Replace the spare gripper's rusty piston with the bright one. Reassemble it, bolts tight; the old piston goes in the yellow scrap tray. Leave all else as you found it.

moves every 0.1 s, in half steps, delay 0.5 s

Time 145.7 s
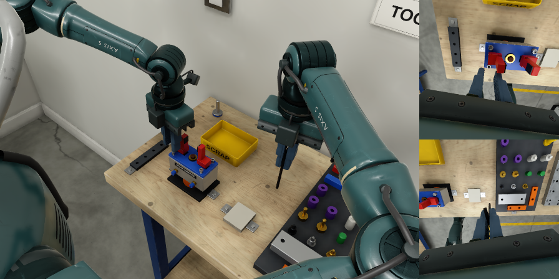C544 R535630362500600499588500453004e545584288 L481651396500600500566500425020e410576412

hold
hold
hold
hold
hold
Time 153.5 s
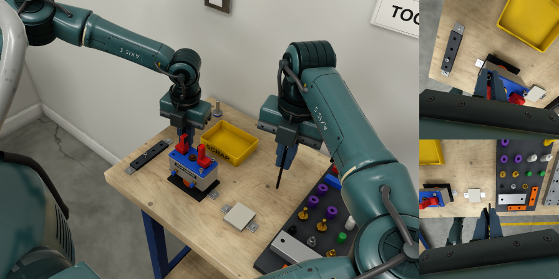C544 R535630362500600499588500453004e545584288 L488659406499600500593501463009e417581411

hold
L502490502500510500500
L504480504500524500500
L493480514500542500500e490494504
L483488521500558498500e478494509
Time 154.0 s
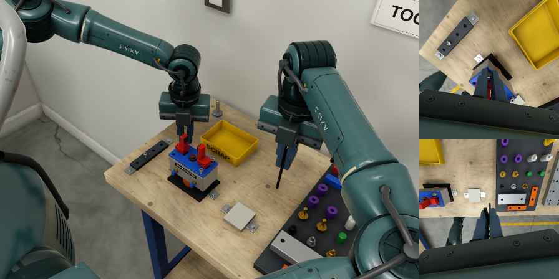C544 R535630362500600499588500453004e545584288 L488657406499600500600501493009e417579410

L473494527500566500500
L463500529500564500500
L447508530498540500500
L435518534500516500500
L433536532500504502500
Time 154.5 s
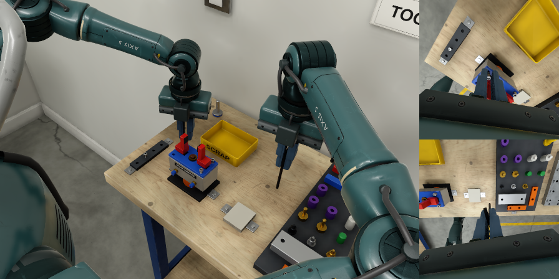C544 R535630362500600499588500453004e545584288 L488654407499600500597501475009e416578411

L439554526
L459568517
L480572509500500500500e494530508
L492558504e506518502
L498536500e504516502
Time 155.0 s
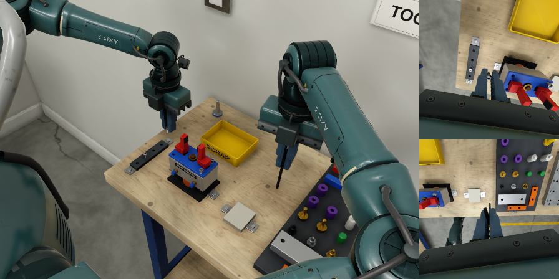C544 R535630362500600499588500453004e545584288 L478654414500600500577500436009e403580416

L500516500e504506500
Le502500500
L500500500
L500500500
L500502500
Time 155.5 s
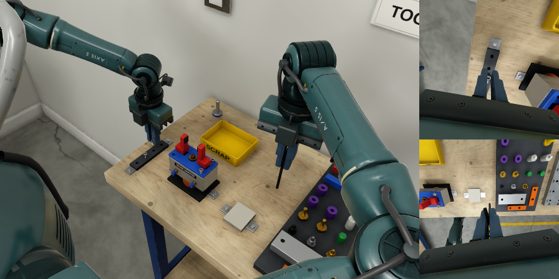C544 R535630362500600499588500453004e545584288 L466672420500600500576500436009e397587419

L500506500
L500510500
L500512500
L500512500
L500512500
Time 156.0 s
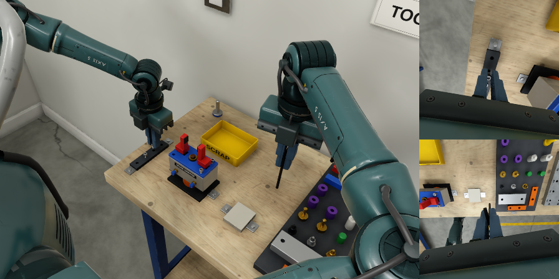C544 R535630362500600499588500453004e545584288 L466674420500600500577500436009e398588419

L502512500
L502508500
hold
hold
L500502498500500498511
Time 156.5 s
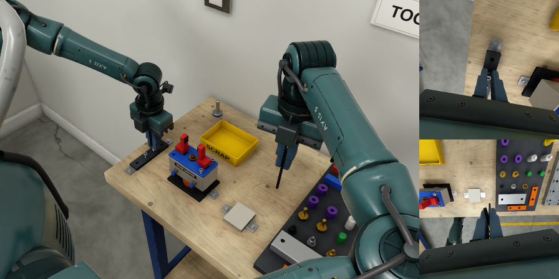C544 R535630362500600499588500453004e545584288 L466676420499600500577500436009e398589419

hold
hold
hold
L500490500
L500476502
L500450500
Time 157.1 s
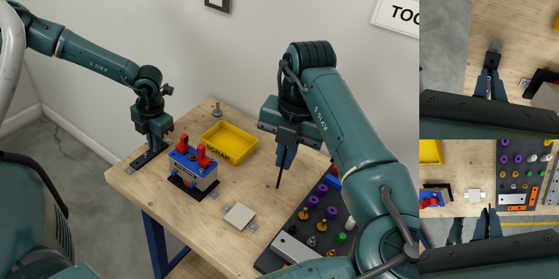C544 R535630362500600499588500453004e545584288 L466678420500600500577500436010e399590419

L500420498500498500500
L505410478500496502500
L514420444500494502500e507450486
L527442419500496500500e525456483
L538464405500496500500e543466480
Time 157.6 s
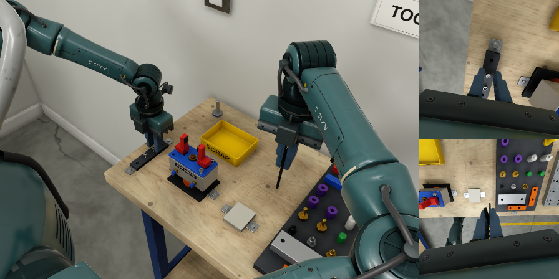C544 R535630362500600499588500453004e545584288 L466677420500600500577500436020e398589419

L550482406500496500500
L569494417500496500500
L583498425498496500500
L589500429498496500500
L576506443500496500500e580508457
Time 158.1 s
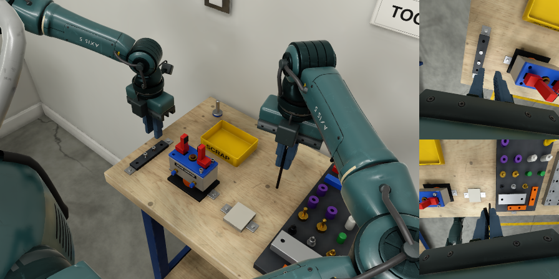C544 R535630362500600499588500453004e545584288 L469655409500600501579500438020e398578416

L557518466e557512466
L536528487
L518530501
L506522506500500498480
hold
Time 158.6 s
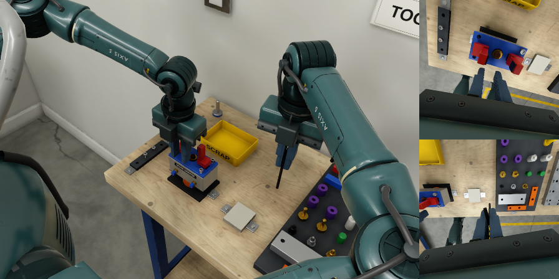C544 R535630362500600499588499453004e545584288 L489653386500600500581500441020e420576408

hold
hold
L500500500
hold
hold
